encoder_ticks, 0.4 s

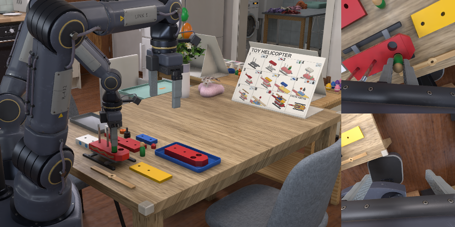R joints -24 5 -6 90 -18 91 19, 385 -203 357, 0 0 -100, 0 -100 0, 110. L joints -10 27 -6 116 -26 42 10, 400 191 90, 0 0 -100, -26 -97 0, 19. Torso joints 465. Base. Camera -161 -1186 693, 47 82 -32, 87 -50 0
1775,2109,1984,3075,1838,3083,2265,110,1933,2356,1976,3371,1748,2521,2164,19,465,0,0,2048

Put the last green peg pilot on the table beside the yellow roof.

1776,2110,1983,3074,1838,3083,2264,110,1931,2417,1996,3236,1778,2597,2141,10,465,0,0,2048
